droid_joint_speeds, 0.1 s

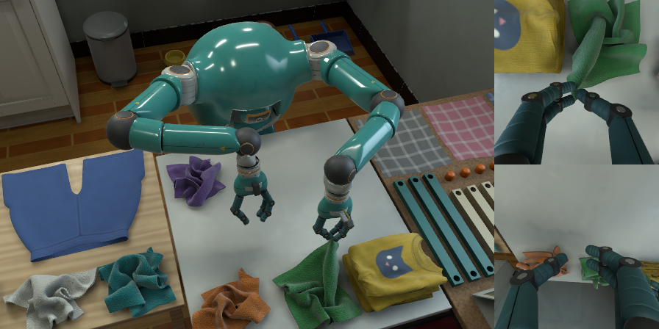R joints 138 69 -87 114 91 -81 -21, 543 -127 901, 35 0 -93, -12 99 -4, 27, tips 0 -23 145, 12 21 146, -12 22 146. L joints 131 44 -78 71 -88 90 -35, 648 59 892, 20 0 -98, -1 -100 0, 0, tips 0 8 143, 12 -9 145, -12 -9 145. Torso joints 305. Base. Camera 1166 -357 1993, -58 19 -79, 29 96 2

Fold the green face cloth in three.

[-0.12, -0.31, 0.01, -0.67, 0.18, -0.03, -0.32, 0.79, 0.000, 0.000, 0.000, 0.000, 0.000, 0.000, 0.000, 0.000, 0.000, 0.00, 0.00, 0.00, 0.00, 0.00, 0.00, 0.00, 1.00, 0.000, 0.000, 0.000, 0.000, 0.000, 0.000, 0.000, 0.000, 0.000, 0.000, 0.000, 0.000, 0.00]
